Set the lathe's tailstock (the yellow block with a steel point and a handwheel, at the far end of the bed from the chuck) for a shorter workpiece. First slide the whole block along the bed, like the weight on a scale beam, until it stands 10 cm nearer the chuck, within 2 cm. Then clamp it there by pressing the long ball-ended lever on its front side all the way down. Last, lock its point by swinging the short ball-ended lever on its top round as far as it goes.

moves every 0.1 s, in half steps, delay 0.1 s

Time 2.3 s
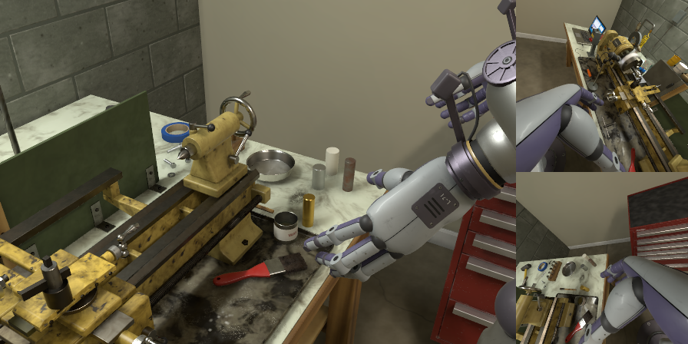C532 R580593456420559513547548574106t516488636i528615637m505616638r482616634 L529594374460560569561461569106t517512636i528385637m506384638r482384634

hold
R486502505508494497500t500505501i500495501m500495500r500495500
R461506510520486493500
R445508513527482490500i499494501m500495500r500495500
R443508514529480488500t500504500i500496500m500495500r500495500
R443508516529478488500t500506501i500498500m500499500
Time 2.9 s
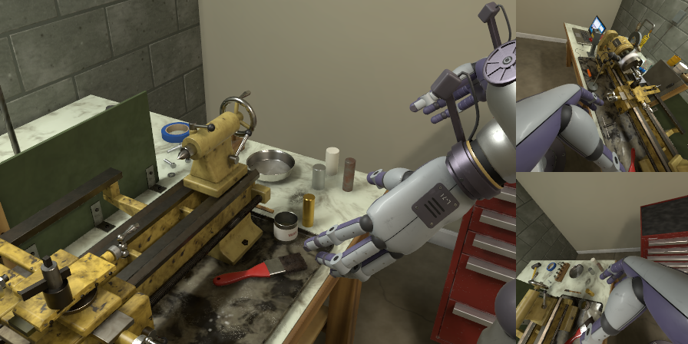C532 R572594458422561514541533585100t517493637i528609639m505611638r483611634 L529594374460560569561461569106t517512636i528385637m506384638r482384634

R445508515529480490500t500516502i500493501m500496500
R443508514531480490500t500503500i500499500m500499500
R443508514529480490500t500509501i500495501m500496500
R443508514529480490500t500492499i500503499m500499500
R443510514531478490500
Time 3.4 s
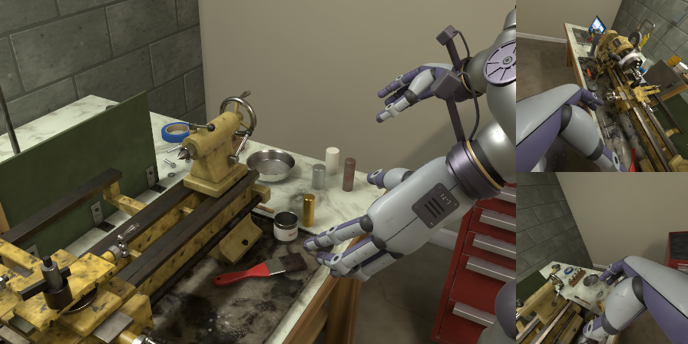C532 R555597462426566517523501597085t517504638i527604639m505606638r483607634 L529594374460560569561461569106t517512636i528385637m506384638r482384634

R443510514531478490500m500501500
R441510516529480490500t500497499
R441510516529480490500
R441512516529480490500
R441512516529480490500
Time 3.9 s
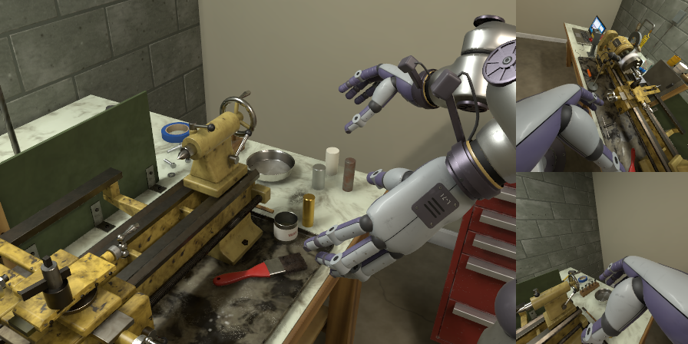C532 R540599466429568520504475597094t516496637i528607638m506607638r483607634 L529594374460560569561461569106t517512636i528385637m506384638r482384634

R439514516529480490500
R437514518531480490500
R437514518531480490500
R439514518529480490500
R437514518529480490500
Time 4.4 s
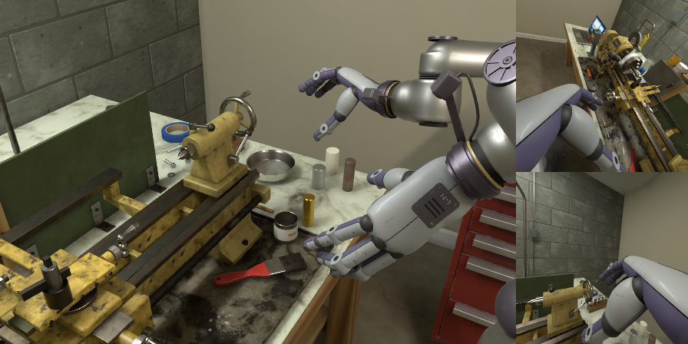C532 R522604471433569526480448583094t516496637i528607638m505607638r483607634 L529594374460560569561461569106t517512636i528385637m506384638r482384634

R437516520531480490500
R435516520531480490500
R437516518529480492500
R435516520529480490500
R435516520529480490500
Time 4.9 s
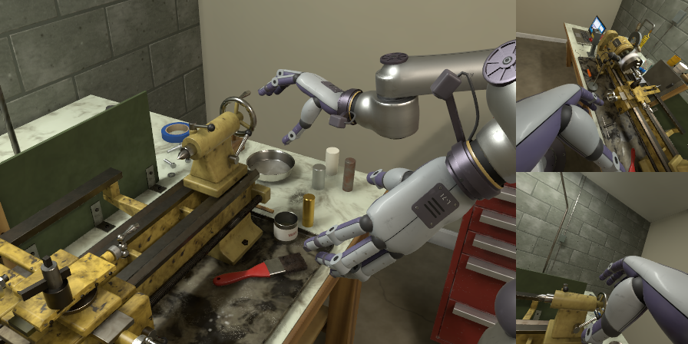C532 R504609477434568532459431560094t516496637i528607638m505607638r483607634 L529594374460560569561461569106t517512636i528385637m505384638r482384634

R435516520531480490500
R437516518531480492500
R435518518529480490500
R451512513522484493500
R480502507510494499500
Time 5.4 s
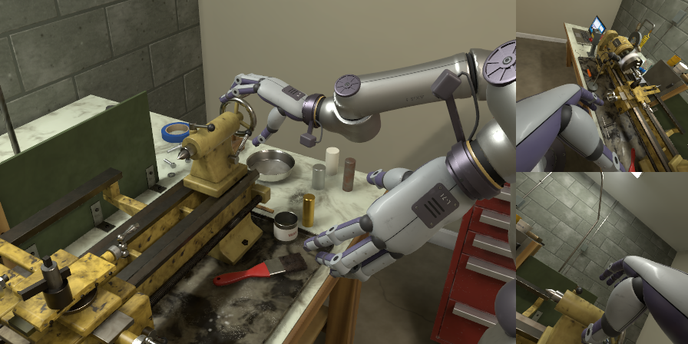C532 R487613481434565537444424533094t516496637i528607638m505607638r483607634 L529594374460560569561461569106t517512636i528385637m506384638r482384634

hold
hold
R498502502t500501500
R479516511t500506500i499494500m500494500r501494500
R459534521500498500500t500512500i499488500m500488500r501489500
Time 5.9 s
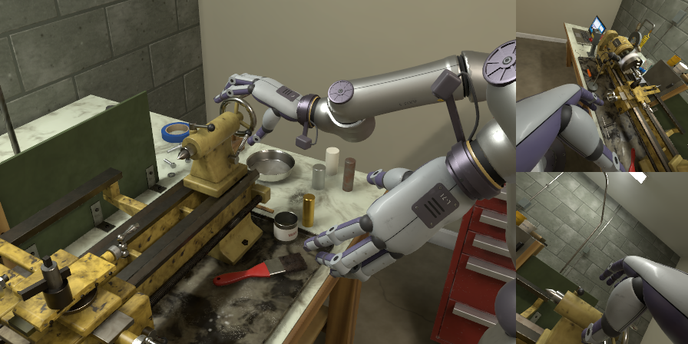C532 R485614483433564538444423532092t517498637i528606638m505606638r483606634 L529594374460560569561461569106t517512636i528385637m505384638r482384634

R448542527t500512500i499488500m500488500r501488500
R450540527500498500500t500511500i499489500m500488500r501489500
R454538523t500511500i499489500m500488500r501488500
R461536522t500510500i499489500m500488500r501488500
R467530518t500510500i499488500m500488500r501488500
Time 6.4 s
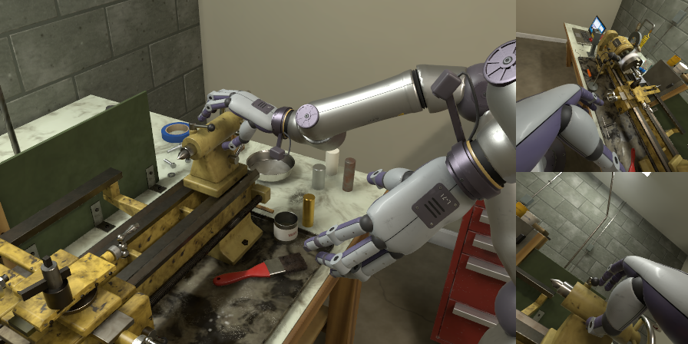C532 R472625489433565536443424531055t517515637i526587638m505586638r485587634 L529594374460560569561461569106t517512636i528385637m506384638r482384634

R475524512t500509500i499489500m500493500r501490500
R488510507t500497500i499494500m500495500r500494500
R494506504t500505499i500497499m500498499r500495500
Rt501520496i499491497m500495498r500497499
Rt502535492i499484495m500492497r500495499
Rt503539490i499482495m500491497
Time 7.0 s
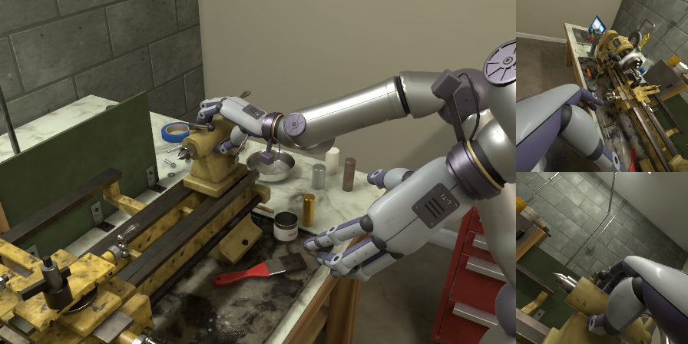C532 R470628491433565536443424531047t516515636i525578638m505579637r486578634 L529594374460560569561461569106t517512636i528385637m505384638r482384634

R494506504t503539490i498480495m500489497
Rt503539490i498479495m500488497r500494498
Ri498479494
Rt504540489m500488496
Rt503538490i498481494r500496499
R494508502t503535492i499483496m500490497
R489508491t503533492r500497499
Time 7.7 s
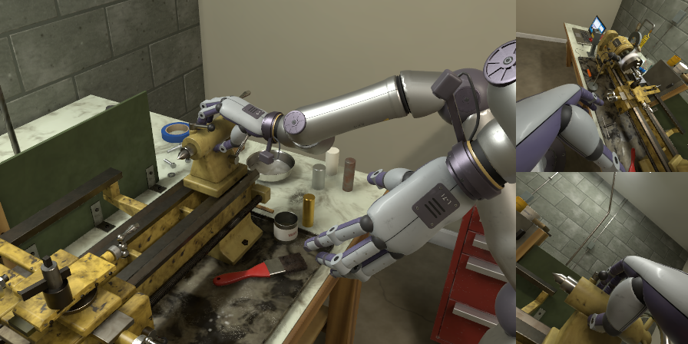C532 R470628491434566536443425532044t516517637i525577638m506577638r486577634 L529594374460560569561461569106t517512636i528385637m506384638r482384634

R479508477t503532493i499484496m500491497
R471508458t504531493
R462508441t505530494
R454508427t507529494i499485496
R453508423m500492497r500497500 L498500500
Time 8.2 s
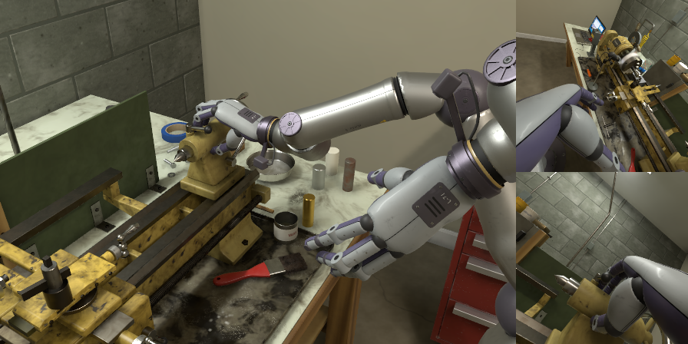C532 R466628484434565537444424532044t511517636i525577638m506578638r486578633 L529594374460560569561461569106t517512636i528385637m506384638r482384634

R453508425t507528495
R456506431
R464506442
R473508454t507530494m500491497r500496499
R482508471t507531493i499484495 L500500498
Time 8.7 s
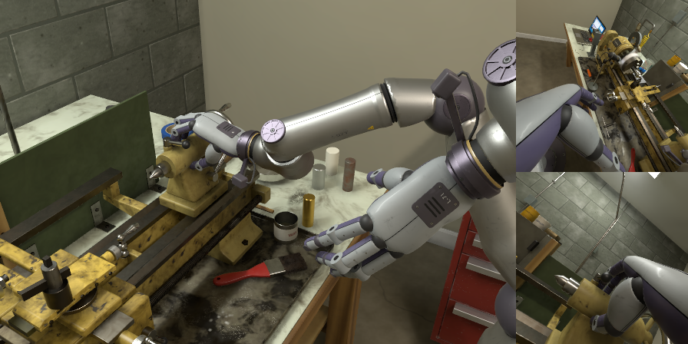C532 R457628469434565537444424532044t511517636i525577638m506578638r486578634 L529594375460560569561461569106t517512636i528385637m505384638r482384634

Rt507533493i499482495m500490497
R493506490
Rt507534492i498481495m500489497
Rt505526495i499486496m500492497r500497499
R494506494t502509499i500495499m500497499r500499500
R496506498t500499500i500501500m500501500r500501500
R500504500t500499500i500501500m500501500r500501500
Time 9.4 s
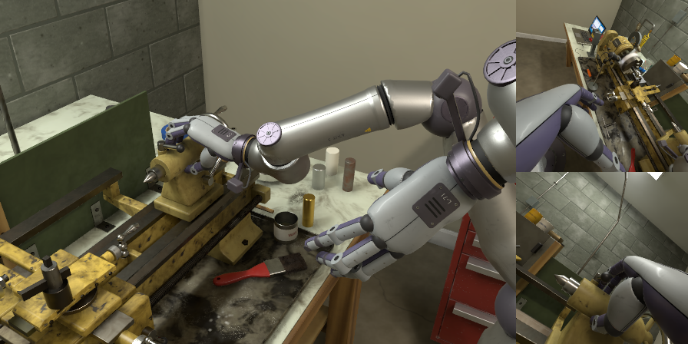C532 R456628467433565537443424532045t512516636i525578638m506578638r486578634 L529594374460560569561461569106t517512636i528385637m505384638r482384634

R506500498t500498500i500502500m500502500r500502500
R517488491t500498500i500502500m500502500r500503500
R529476484500500502500t501495500i501507500m500507500r499507500
R537466482494502504500t503492500i501513499m500513499r499513500 L500500500
R539466486486506505500t503488501i502516500m500517500r499516500
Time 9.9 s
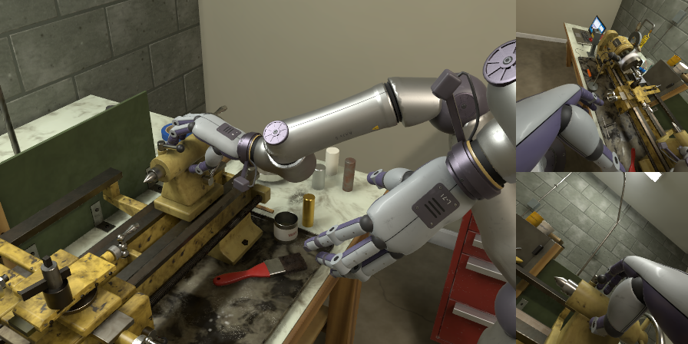C532 R461624465433564536444423532055t512512636i525584638m506584638r485584634 L529594374460560569561461569106t517512636i528385637m505384638r482384634

R539466488476510506500t503486501i502517500m500517500r498518500
R539468490469512508500t502485500i501514500m500517500r499516500
R540474495469512508500t502485499i502516500m500517500r498517500
R542482497467512510500i501512499m500513499r499510500
R534492500467512510500r499508500
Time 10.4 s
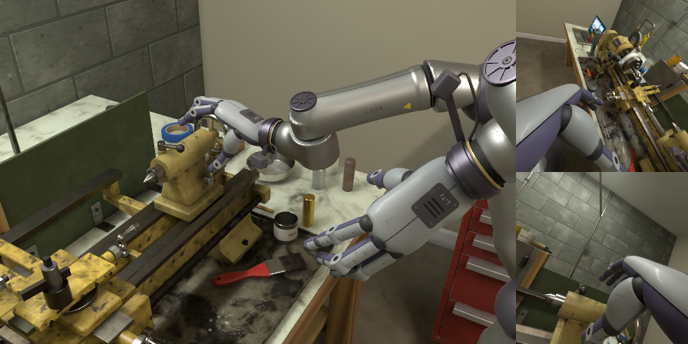C532 R472616462431567527454430555103t516491636i528610638m506611638r483610634 L529594374460560569561461569106t517512636i528385637m505384638r482384634

R524500503467512508500i500503499m500503500r500504500
R520504505467514508500
R518504505467514510500
R518506505467512510500
R520506505467512510500
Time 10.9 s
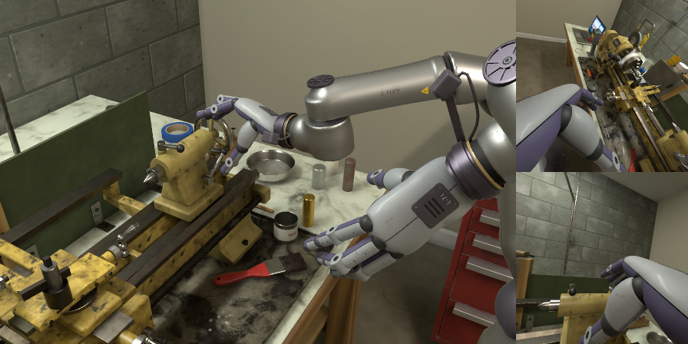C532 R478616463427567515468448579106t517488635i528615637m506616638r482616634 L529594374460560569561461569106t517512636i528385637m506384638r482384634

R520508505467514510500
R520512507469514508500
R520512507469512508500
R520512507467512510500
R522512507467512510500
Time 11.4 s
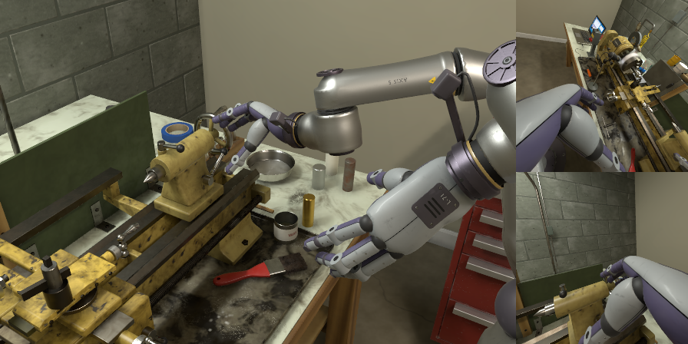C532 R483618464422562504482472594106t517487635i528615637m506616638r482616634 L529594374460560569561461569106t517512636i528385637m505384638r482384634

R520514507467512510500
R520512505467512510500
R520514505469512508500
R522514505469512508500
R520512507469512508500
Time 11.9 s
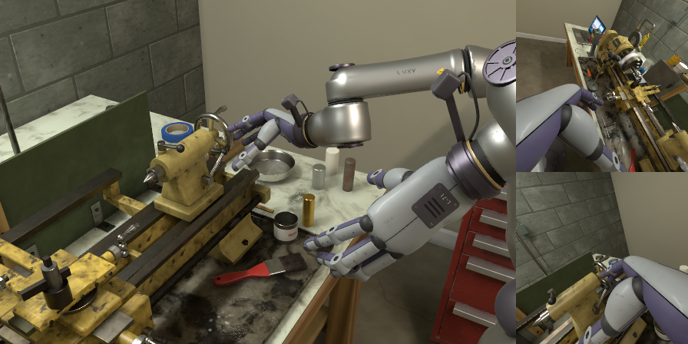C532 R488622465416555495495501600106t517487635i528615637m506616638r482616634 L529594374460560569561461569106t517512636i528385637m506384638r482384634

R512506505482508505500
hold
hold
R500500500500500500500
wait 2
Rm500494500r500499500
Rm500468498r502483502
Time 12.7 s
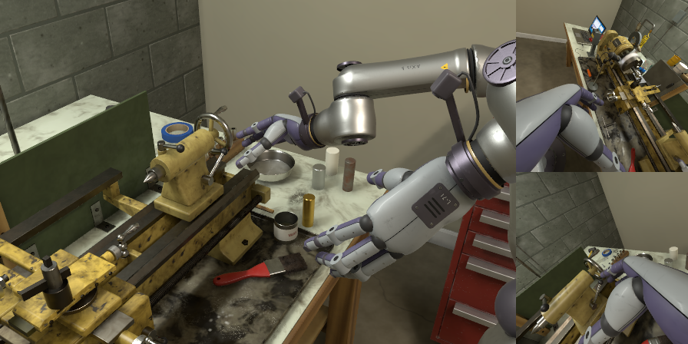C532 R490623466414551493500513599106t517487635i528615637m505615638r482616634 L529594374460560569561461569106t517512636i528385637m505384638r482384634

Rm500439483r505446492
Rm500434468r506424468
Rm500452463r505436455
Rr502466462
Rm500492488
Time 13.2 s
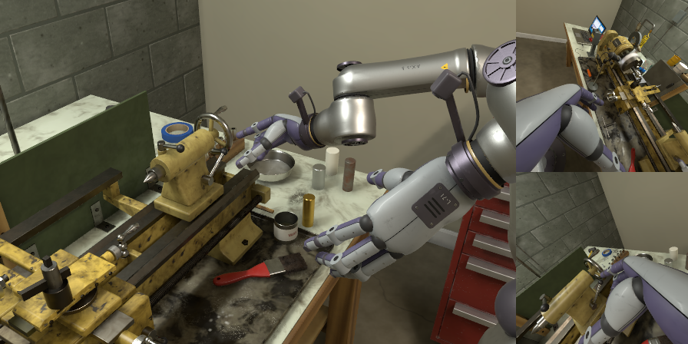C532 R490623466414551493500513599073t517487635i528615637m506539602r489534596 L529594374460560569561461569106t517512636i528385637m506384638r482384634

Rr500497492
R496502502
R480516507r500499498
R461528514
R455536515
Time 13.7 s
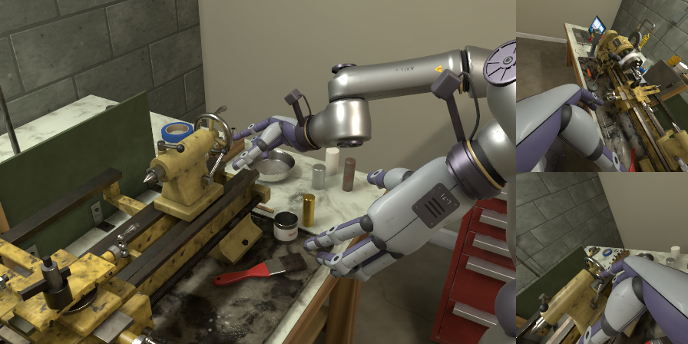C532 R486626467415552493500513599072t517487635i528615637m506537599r489531588 L529594374460560569561461569106t517512636i528385637m505384638r482384634

R457540515500502500500
R471546514
R485554511
R496560508
R500564504
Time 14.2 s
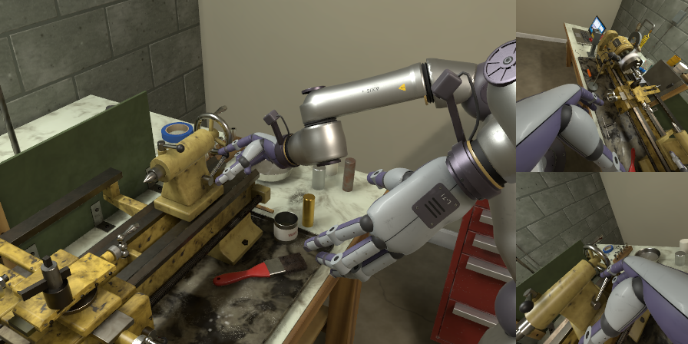C532 R479639471414551493500513599071t517487635i528614638m505537599r489531588 L529594374460560569561461569106t517512636i528385637m506384638r482384634

R502562502
R500564502
R492584505
R481610509i500499500
R500502502500500500500t500503501i500498500
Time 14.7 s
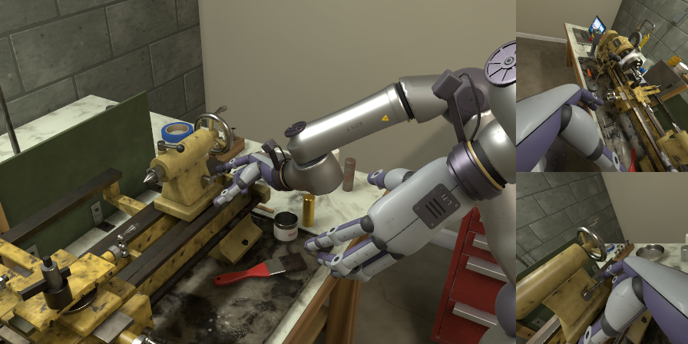C532 R476651472413549497499504600071t517487635i528614638m505537599r489531588 L529594374460560569561461569106t517512636i528385637m506384638r482384634

R504498502496500500500i500497501
hold
hold
hold
R500504498496502500500
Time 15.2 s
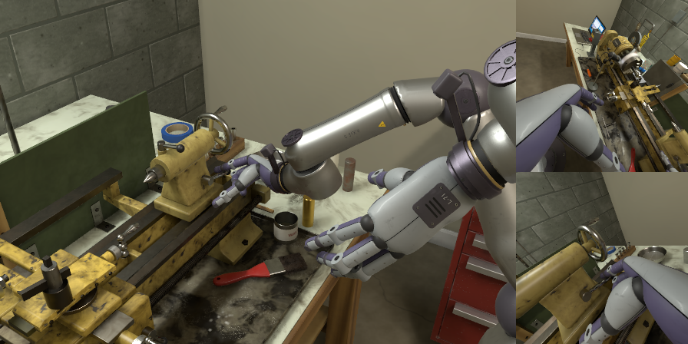C532 R476650473413550497499505600068t517490636i528613638m505537599r489531588 L529594374460560569561461569106t517512636i528385637m505384638r482384634

R502512494494502500500
R505528490488502497500i500498500
R513566481476504493500i500497501
R520600473467508490500i500494501
R500500502500500500500t500501500i499490502
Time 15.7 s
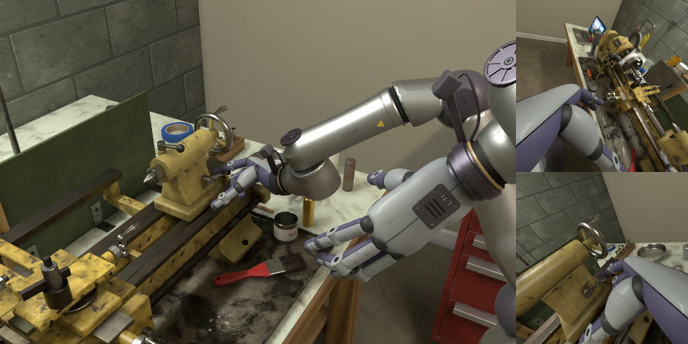C532 R476653471414551495498507600072t517490636i529621635m506537599r489531588 L529594374460560569561461569106t517512636i528385637m505384638r482384634

R502492502498502502500i499484504
Ri499484504
Ri499487503
R500504500
hold
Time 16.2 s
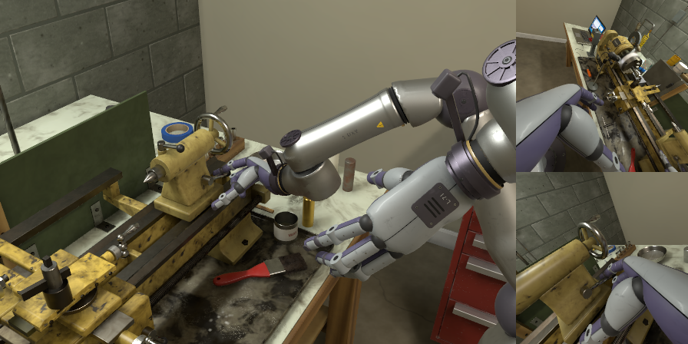C532 R476651472414550496498505600065t517491636i528608638m505537599r489531588 L529594375461560569561461569106t517512636i528385637m505384638r482384634

R500504498i500495501
R500502498
R500502498
R500500498i500496501
R502498498i500497501
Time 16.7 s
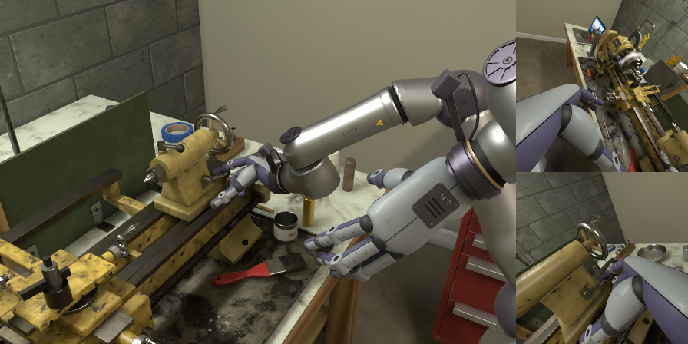C532 R476651472414550496499507600064t517491636i528607638m506537599r489531588 L529594374460560569561461569106t517512636i528385637m506384638r482384634

R520484493i500498501
R541466487
R543454483504498498500i500499501
R531454484512496497500i500502500
R519458485520492495500i501504499
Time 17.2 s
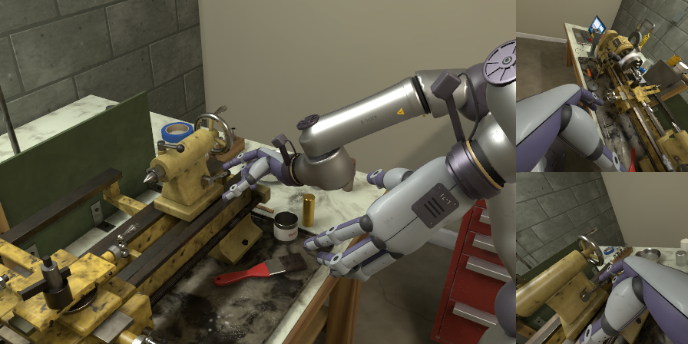C532 R484642469414551497498503600064t517491636i528607640m505537599r489531588 L529594374460560569561461569106t517512636i528385637m505384638r482384634

R509466487528488494500
R503468486533488492500
R501466484533488492500
R497468486533488492500
R495468486533488492500
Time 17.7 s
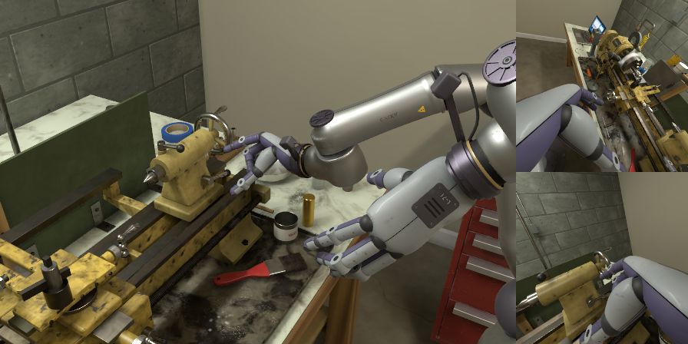C532 R485633466418557503486475596066t517491636i528610638m506537599r489531588 L529594374460560569561461569106t517512636i528385637m505384638r482384634

R493472490533488490500
R491474489533486492500
R488478493533488492500
R488480493531488492500
R486484495531488492500
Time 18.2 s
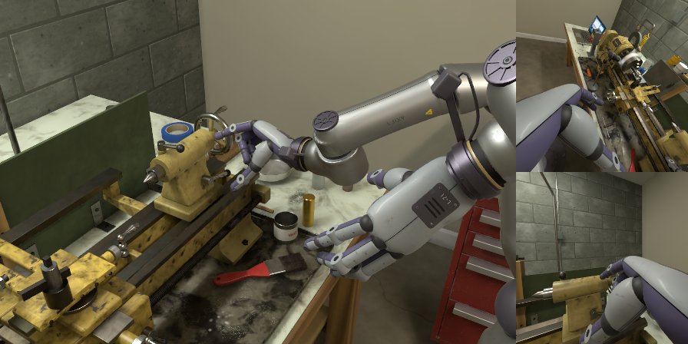C532 R483627463422562512472449581066t517491636i528610638m506537599r489531588 L529594374460560569561461569106t517512636i528385637m505384638r482384634

R486484495533488492500
R484486495533486492500
R484484497533486492500
R484486499533488492500
R484486497533488492500
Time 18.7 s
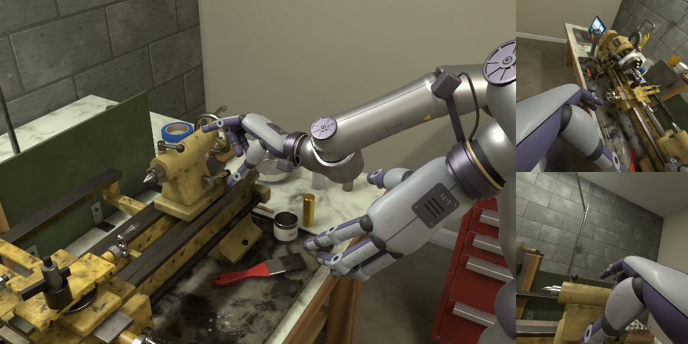C532 R479623463425563522459430558066t517491636i528610638m505537599r489531588 L529594374460560569561461569106t517512636i528385637m506384638r482384634

R482486497533488492500
R482486499533488492500
R484486499533488492500
R486488497530488494500
R490492497520492495500
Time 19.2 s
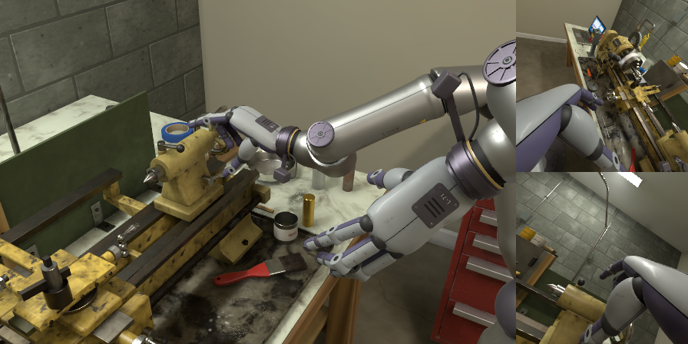C532 R474619463427560533448420530066t517491636i528610638m506537599r489531588 L529594374460560569561461569106t517512636i528385637m506384638r482384634

R496498500508496499500
hold
hold
Rt499496499i500501499m500494497r500495495
Rt498486495i499493501m500495490r500496492
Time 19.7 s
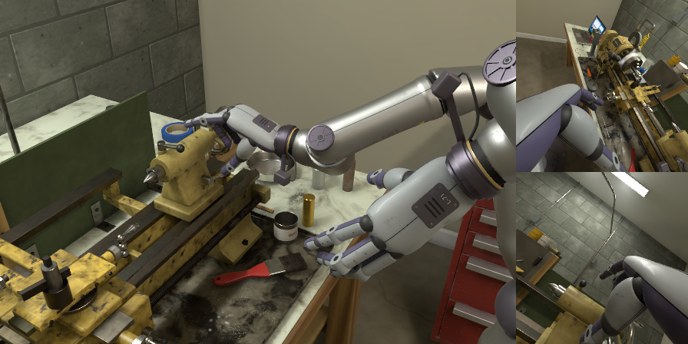C532 R474619463427559534447419526066t517491636i528610638m506536599r489530587 L529594374460560569561461569106t517512636i528385637m506384638r482384634

Rt498484494i499484502m500495489r500496492
Rm500496489r500497493
Ri498485501m500496493
Ri499489500
Ri499491500
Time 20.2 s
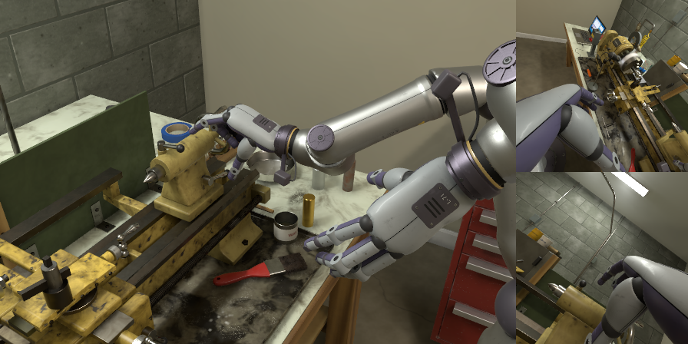C532 R474619463427559534447419526068t515475630i526590640m506528584r489524577 L529594374460560569561461569106t517512636i528385637m506384638r482384634

Ri499493499
hold
Ri500496499
Ri500496499
Ri500496499
R496502500
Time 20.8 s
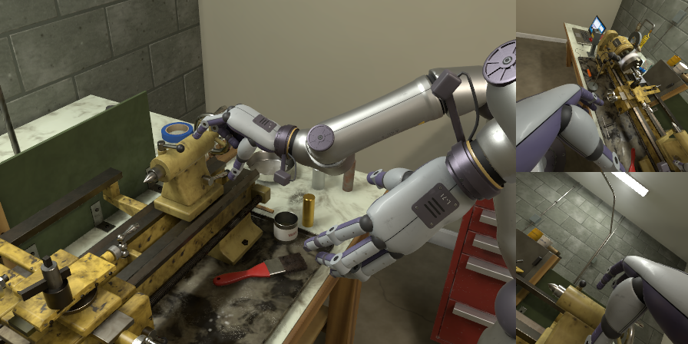C532 R474619463427559534447419526063t515475630i525580639m505528584r489524577 L529594374460560569561461569106t517512636i528385637m506384638r482384634

R482510501
R468520502
R460526501502500500500
R462524498
R467516482
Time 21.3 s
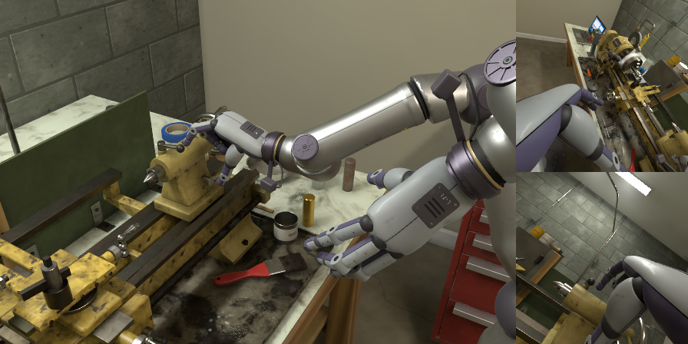C532 R466624463427559534447419526062t515475630i525579638m506528584r489524577 L529594374460560569561461569106t517512636i528385637m505384638r482384634

R474506466
R472502462
R468500468i500500499
R461500476i500501499
R459500485i500504499
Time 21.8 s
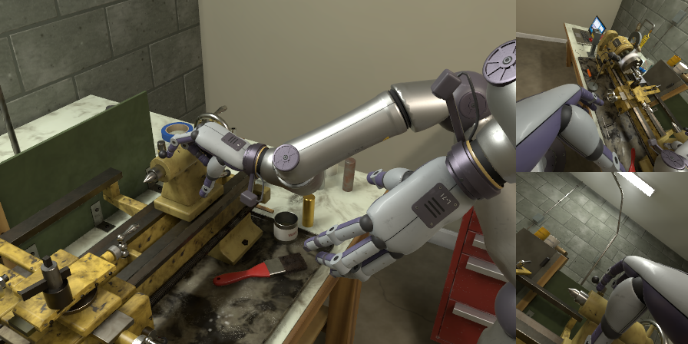C532 R458624455427559535447419526059t515475630i525574637m506528584r489524577 L529594374460560569561461569106t517512636i528385637m506384638r482384634

R458500491i501511501
R454502495i501515502
R448504497i501515503
R448508499i501514504
R456512497i501514505
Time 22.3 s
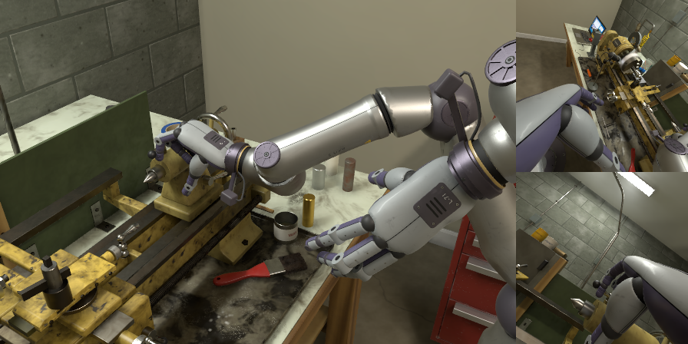C532 R451622456425557535450418526050t515475630i523554627m506528584r489524577 L529594374460560569561462569106t517512636i528385637m506384638r482384634

Ri501513506
Ri501513506
Ri501513507
R479522487t500516506i504550515m500509515r500504508
R505518478t502523506i506563514
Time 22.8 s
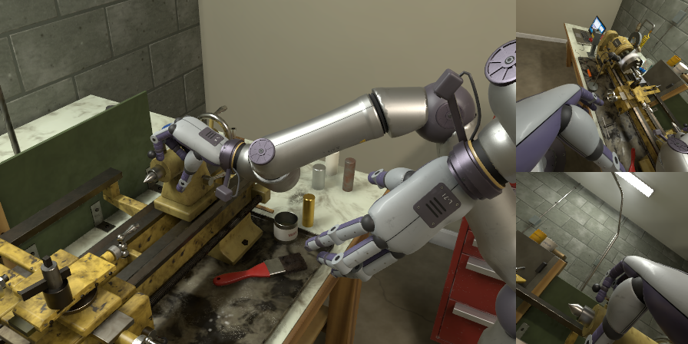C532 R449621456425557534450418526045t515477631i523549624m506529586r489525578 L529594374460560569561461569106t517512636i528385637m505384638r482384634

R534512470t502515506i508582506r500504507
R552490465t501501501i508583490r500504505
R564462464t500496500i507572482
R573438460t500496499i506560479
R576458471i500504500
